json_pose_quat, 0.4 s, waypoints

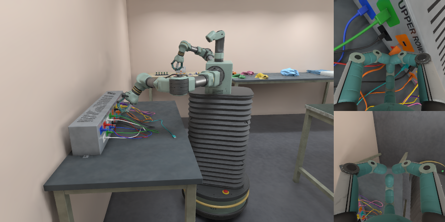R 423 -411 268, 36 -13 -93, -87 31 -38, 13, tips 0 -14 132, 12 7 132, -13 8 133. L 581 443 108, 59 19 -79, 76 18 62, 0, tips 0 7 132, 7 -1 132, -6 -1 133. Base. Camera 11 1543 487, 24 -92 -30, -97 -24 -2
{"right": {"position": [0.423, -0.411, 0.268], "rotation": [0.110, -0.565, 0.803, -0.158], "gripper": 0.013, "thumb": [0.000, -0.014, 0.132], "index": [0.012, 0.007, 0.132], "middle": [-0.013, 0.008, 0.133]}, "left": {"position": [0.581, 0.443, 0.108], "rotation": [0.184, 0.578, 0.747, 0.271], "gripper": 0.000, "thumb": [0.000, 0.007, 0.132], "index": [0.007, -0.001, 0.132], "middle": [-0.006, -0.001, 0.133]}, "base": [0.000, 0.000, 0.000]}

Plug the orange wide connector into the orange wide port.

{"right": {"thumb": [0.000, -0.015, 0.132], "middle": [-0.012, 0.008, 0.133]}, "left": {"position": [0.587, 0.442, 0.110], "rotation": [0.137, 0.593, 0.734, 0.302], "gripper": 0.019, "thumb": [0.000, -0.010, 0.117], "index": [-0.016, 0.010, 0.108], "middle": [0.019, 0.011, 0.106]}}
